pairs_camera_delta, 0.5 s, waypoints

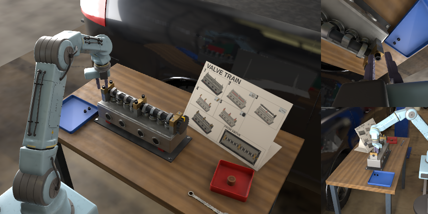R -244 -96 1425, 1 77 64, -98 14 -16, 22. Base. Camera 1030, 0 -77 -64

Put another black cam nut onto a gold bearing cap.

position x=-35 y=-22 z=+2 rotation rx=-0.2 ry=-25.4 rz=-21.8 | base forward=+0 left=+0 turn_left=+0.0
